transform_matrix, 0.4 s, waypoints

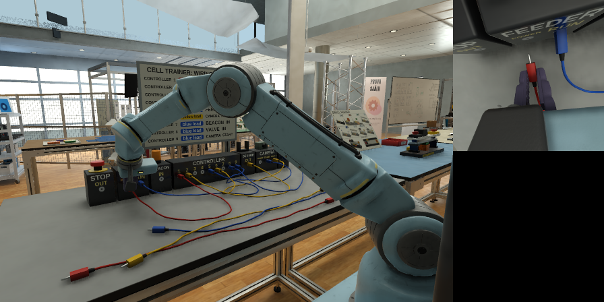R 675 333 59, 45 0 -89, 0 -100 0, 12. Base. Camera -112 507 293, 81 -56 -17, -57 -82 -1
matrix: 0.891 0.004 0.453 0.675 0.004 -1.000 0.000 0.333 0.453 0.002 -0.891 0.059; gripper: 0.012
base: 0.000 0.000 0.000

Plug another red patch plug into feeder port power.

matrix: 0.892 0.004 0.451 0.681 0.003 -1.000 0.003 0.332 0.451 -0.001 -0.892 0.059; gripper: 0.000
